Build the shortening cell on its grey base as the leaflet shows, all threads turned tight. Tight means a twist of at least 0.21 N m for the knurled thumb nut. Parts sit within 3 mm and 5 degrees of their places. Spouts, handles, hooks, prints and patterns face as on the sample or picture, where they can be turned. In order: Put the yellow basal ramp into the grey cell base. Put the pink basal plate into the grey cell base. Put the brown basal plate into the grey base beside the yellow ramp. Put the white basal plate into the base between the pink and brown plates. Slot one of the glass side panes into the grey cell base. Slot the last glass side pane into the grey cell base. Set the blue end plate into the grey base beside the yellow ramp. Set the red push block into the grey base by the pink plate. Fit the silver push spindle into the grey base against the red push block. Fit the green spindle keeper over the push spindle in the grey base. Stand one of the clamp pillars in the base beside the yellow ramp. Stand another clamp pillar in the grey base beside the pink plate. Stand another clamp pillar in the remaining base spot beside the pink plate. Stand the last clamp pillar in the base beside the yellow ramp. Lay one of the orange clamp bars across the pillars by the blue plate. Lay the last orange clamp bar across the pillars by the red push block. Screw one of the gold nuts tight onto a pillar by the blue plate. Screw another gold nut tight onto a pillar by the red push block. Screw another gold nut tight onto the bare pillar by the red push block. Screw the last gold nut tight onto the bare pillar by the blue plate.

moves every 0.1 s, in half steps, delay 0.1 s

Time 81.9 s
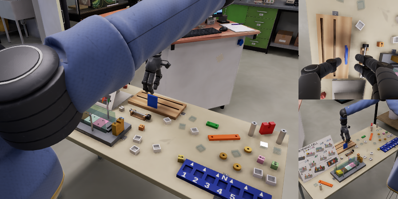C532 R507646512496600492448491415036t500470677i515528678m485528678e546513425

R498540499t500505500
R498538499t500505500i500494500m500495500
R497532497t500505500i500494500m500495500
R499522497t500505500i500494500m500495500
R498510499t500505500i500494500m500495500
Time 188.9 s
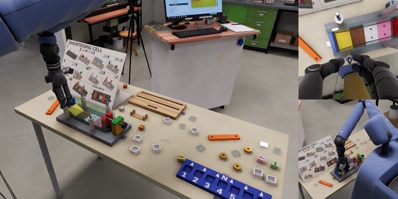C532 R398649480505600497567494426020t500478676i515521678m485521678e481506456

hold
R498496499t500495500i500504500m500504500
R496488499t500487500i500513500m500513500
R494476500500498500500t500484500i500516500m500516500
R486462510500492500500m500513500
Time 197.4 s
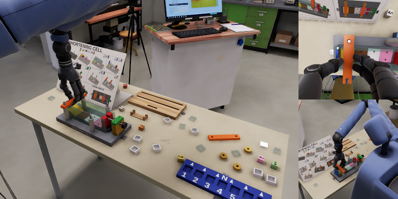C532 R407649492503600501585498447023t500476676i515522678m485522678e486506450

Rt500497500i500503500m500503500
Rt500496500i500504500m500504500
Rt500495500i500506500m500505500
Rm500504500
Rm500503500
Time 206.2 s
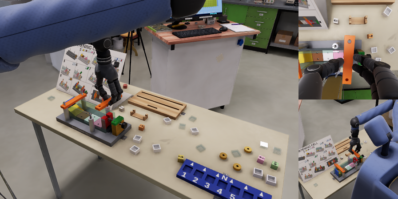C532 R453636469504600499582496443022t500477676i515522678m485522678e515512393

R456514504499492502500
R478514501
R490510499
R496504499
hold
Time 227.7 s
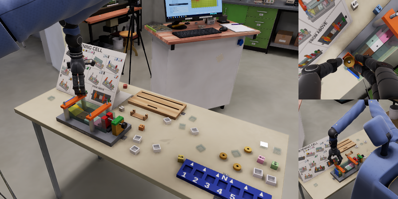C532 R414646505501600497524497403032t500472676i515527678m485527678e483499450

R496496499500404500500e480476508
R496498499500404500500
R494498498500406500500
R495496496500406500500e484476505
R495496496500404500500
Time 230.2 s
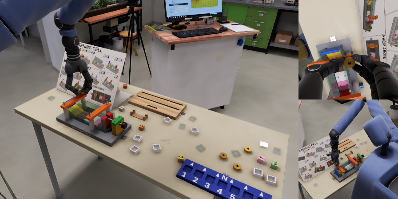C532 R414646505504600501576497565021t500478676i515520678m485522678e476490452

R499498502500590500500m500486495
R497496501500592500500i500491497
R497496501501594498500
R499496502501596498500
R499496502500600500500
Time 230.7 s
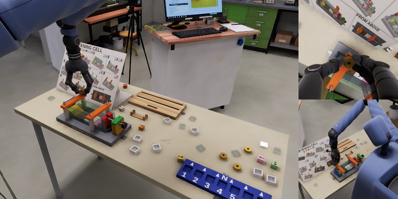C532 R414646505503600498599496486020t500478676i515519677m485522678e483500451

R500496500500598500500e518526491
R500496500500600500500
R500496500501598498500e518524489
R500496500501598498500
R500496500500600500500e520524486
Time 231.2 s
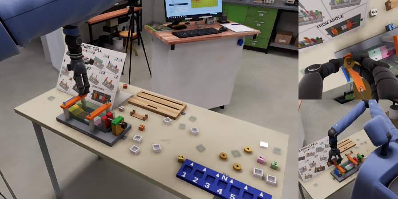C532 R414646505501600497547497412020t500478676i515519677m485522678e487507449

R500496500500596500500
R501496498500594500500
R499496497500590500500e518524485
R499496497500588500500e513512487
R499496497500590500500e508504490
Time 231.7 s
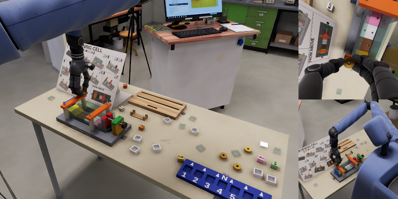C532 R415647505498600497459497409020t500478676i515519677m485522678e492514445

R499496497500592500500
R499494497500596500500e513518487
R499496497500594500500
R497496497500594500500
R497494497500592500500e509520492
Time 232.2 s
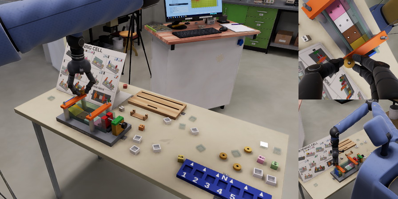C532 R415647505497600500403497475020t500478676i515520677m485522678e495517443

R497496497500592500500
R496496499500592500500e506516496
R496494499500592500500
R496494499500592500500
R496496499500590500500e505514498
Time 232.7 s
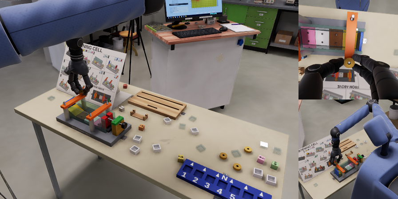C532 R415647504499600502419497558020t500478676i515520677m485522678e496522442

R496496499500590500500
R496494499500590500500e499510502
R496494501500590500500
R496494501500588500500e493500508
R496494501500582500500e490490509
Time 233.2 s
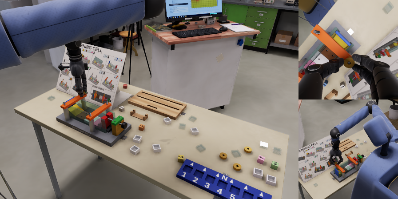C532 R414647504501600503492497600020t500478676i515519677m485521678e496526443

R496494501501564498500
R498494499501530498500
R498494499500508500500
hold
hold
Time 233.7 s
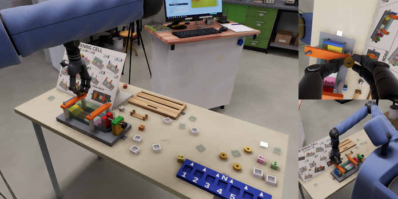C532 R414647504503600502537497593019t500478676i515519677m485521678e495525444

R496494499500496500500t500507498i500495499m500493498
R496494499500488500500t500501500i500499500m500499500
R496494499500470500500t500499500i500501500m500501500
R496494499500452500500t500498500i500502500m500503500e502490494
R499492497500432500500t500497499i500504499m500503499
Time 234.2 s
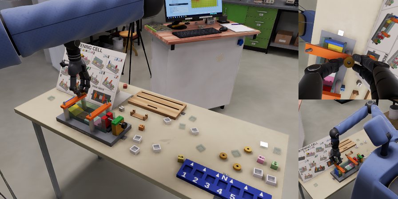C532 R414646504502600503526497596022t500476677i515521678m485522678e495524444

R499494497500414500500t500497499m500503499
R501496498500408500500m500502500e503490491
R500498500501410498500t500499500i500502500m500502500
R500496500500408500500t500499501i500502501e503490492
R498498499500408500500i500502501
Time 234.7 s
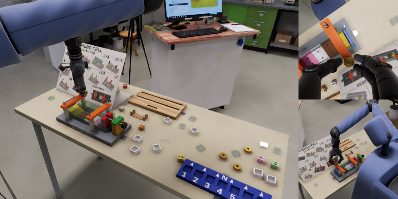C532 R414645504500600503451497587030t500473676i515524677m485526678e495520443

R500498500500410500500e499486496
R500498500500408500500i500501500
R497496501500408500500
R497496501500408500500e495486502
R497498503501410498500
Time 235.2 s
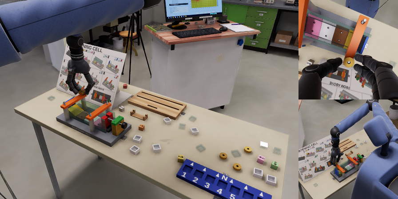C532 R415646504497600501404497526032t500472677i515526678m485527678e495517442

R497498503501408498500e489480509
R497498501500406500500
R497496501500404500500e489480507
R496498501500404500500
R496496501500404500500e486478510
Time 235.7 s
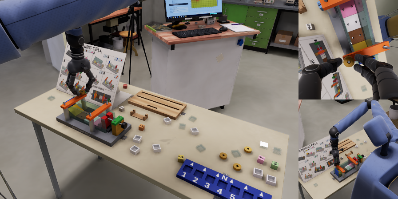C532 R415646505498600498424497435032t500472677i515527678m485527678e491511445

R496498501500406500500
R493496502500404500500
R496496501501404498500e480478514
R496498501501404498500
R494498498500404500500e482476511
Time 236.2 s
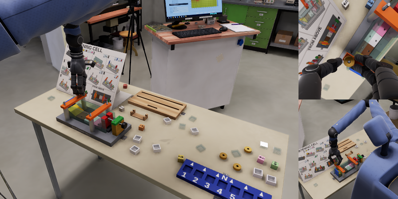C532 R415645506500600497506497400032t500472677i515527678m485527678e486504448

R494498498500406500500
R494496498500404500500e483474507
R495498496500404500500
R494496498500406500500
R495496496500406500500e486478504
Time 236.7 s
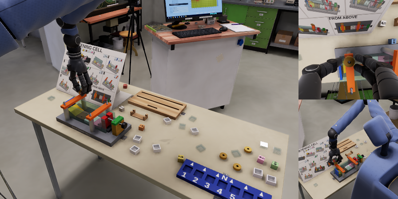C532 R414646505503600497583496445032t500472677i515527678m485527678e481497451

R495498496500404500500
R497498497500406500500e487478502
R496498499500404500500
R497498497500402500500
R497500497500408500500e492484499
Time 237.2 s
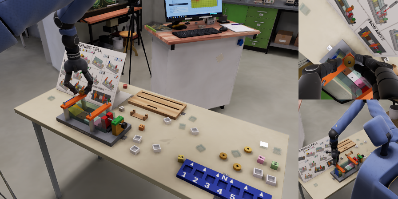C532 R413646505504600500595496532032t500472677i515527678m485527678e476490452

R499502497500418500500
R499500497500444500500
R499498497500476500500
hold
R498498499500500500500
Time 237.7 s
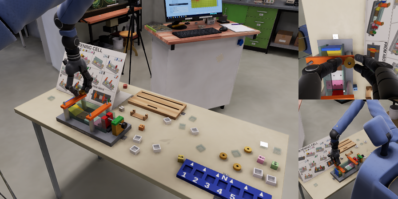C532 R414646504503600502559497580032t500472677i515527678m485527678e474486452

hold
Rt500501500
R496496499500502500500t500505500i500496500m500496500
R498496499500504500500t500505500
R500498500500504500500t500505500i500496500m500496500
R498498499500504500500t500503500i500496500m500496500
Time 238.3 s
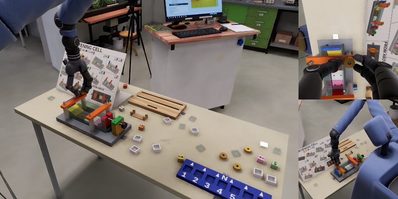C532 R414646504503600502560497580028t500475677i515525678m485525678e475486452

R496498499501508498500t500503499i500499500m500499500
R496498499501512498500t500507497i500496498m500496498
R497498501500524500500t500510496i500494498m500494498
R497498501500544500500
R497496501500566500500t500510497m500493499e534548493
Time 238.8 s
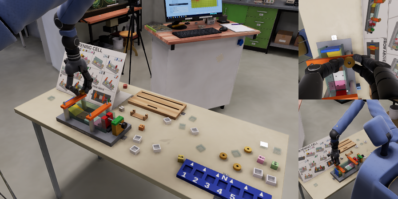C532 R414646504503600501569497572021t500478676i515521677m485522677e475488452

R497496501500584500500t500511496i500493498m500493498
R499498502500592500500t500513495i500492497m500491497
R497498503501594498500t500514495i500491497m500491497
R497496501501594498500
R499496502500594500500i500492498e515524494
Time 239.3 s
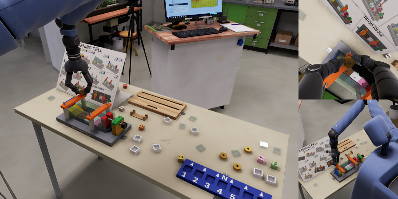C532 R414646505504600499600496503019t500479676i515520677m485521677e481498451

R499498502500596500500
R500496500500598500500
R500496500500598500500e518528491
R501498498500600500500
R501496498501600498500e518526489
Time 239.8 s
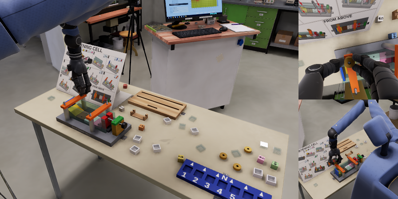C532 R414646506501600497562497422019t500479676i515520677m485521678e485504450

R501496498501598498500
R501498498500596500500e520526486
R499496497500594500500
R499496496500594500500
R499498496500594500500e518526485
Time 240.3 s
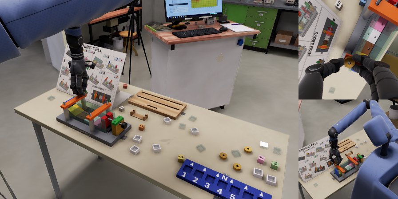C532 R415646506499600497474497403019t500479676i515520677m485521678e490511446

R499498496500594500500
R497496497500588500500e510504489
R497496497500588500500
R497496497500592500500e510512491
R497496497500594500500
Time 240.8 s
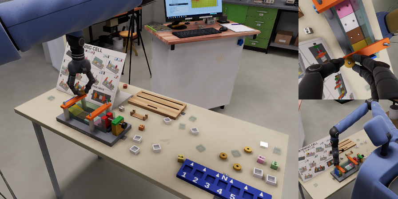C532 R415647505497600499410497457019t500479676i515520677m485521678e494515443

R495498496500592500500
R495496496500592500500e509520492
R494496498500592500500
R494496498500590500500t500512495i500493497e503516499
R494496498500590500500
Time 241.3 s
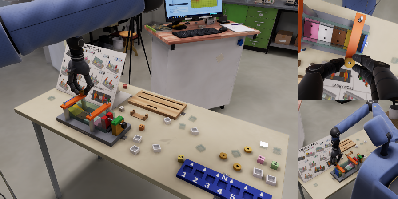C532 R415647504498600502410497543019t500479676i515520678m485521678e496520442

R494498500500592500500
R496496501500590500500e502514501
R496496501500590500500
R496496501501592498500
R496496501501588498500e496498507
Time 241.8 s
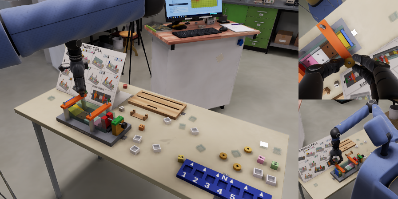C532 R414647504500600503474497597019t500479676i515520677m485521678e496524442

R495496502500582500500e490488509
R497496501500562500500
R497496501500532500500
hold
hold
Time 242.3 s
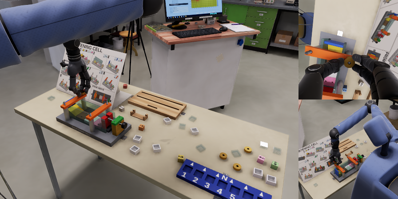C532 R414647504502600502536497593019t500479676i515520677m485521678e495524445

R498496499501496498500t500511496i500494498m500492497
R498496499500490500500t500504499i500498499m500497499
R498494499500472500500t500499500i500501500m500501500
R498494499500452500500t500498500i500502500m500502500e502492494
R498494499500430500500t500497500i500503500m500503500
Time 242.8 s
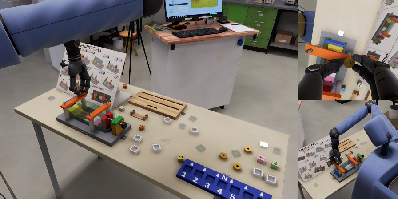C532 R414646504502600502527497596021t500478677i515521677m485522678e495524444

R498494499500414500500t500497500i500504500m500504500e506488489
R499494497500408500500t500497500i500502500
R501496498500408500500t500498499i500501500e503486491
R500498500500410500500i500501500
R500498500500408500500t500499500e499488496
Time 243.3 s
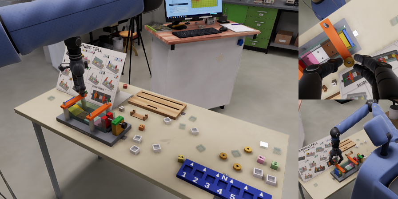C532 R414646504500600503451498587029t500473676i515524677m485526678e495519443

R500498500500408500500i500502500
R499496502500410500500t500499501i500502501e499486497
R497496501500410500500
R497498501500408500500m500501500e495486502
R497498501500408500500
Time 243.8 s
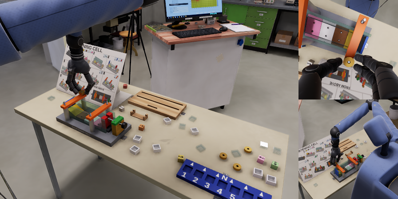C532 R415646504498600501402497518032t500472677i515527678m485526678e494515443

R497496503500410500500e492482506
R497498501500408500500
R497498501501406498500e489480509
R496496501502402501500
R496496501500404500500e483478511
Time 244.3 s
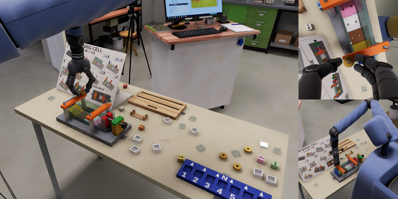C532 R415646505498600498424497435032t500472677i515527678m485527678e491509445

R496498501500404500500
R495498502500406500500e480478514
R494498500500404500500
R494496500500406500500
R496496499500404500500e482476511
